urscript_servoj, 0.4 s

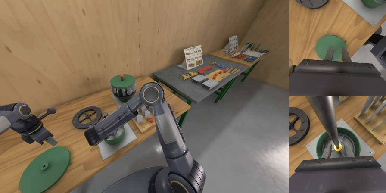R joints -23 56 37 102 -88 78 124, 452 57 81, 58 -22 -79, -36 -93 1, 39. L joints 16 11 8 98 -23 70 -50, 417 336 177, 0 0 -100, -76 -65 0, 26. Torso joints 504. Base. Camera 51 -28 672, 70 -26 -66, -35 -94 0
servoj([-0.3967, 0.9850, 0.6437, 1.7868, -1.5365, 1.3626, 2.1624]) # right
rq_move(165) # right
servoj([0.2850, 0.1886, 0.1456, 1.7057, -0.3963, 1.2216, -0.8709]) # left
rq_move(194) # left
set_torso([0.504])
set_base([0.000, 0.000, 0.0000])

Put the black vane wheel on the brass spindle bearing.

servoj([-0.4119, 0.9285, 0.6863, 1.8443, -1.4634, 1.3825, 2.1846]) # right
servoj([0.2846, 0.1880, 0.1459, 1.7066, -0.3966, 1.2213, -0.8701]) # left
set_base([0.000, 0.000, -0.0003])
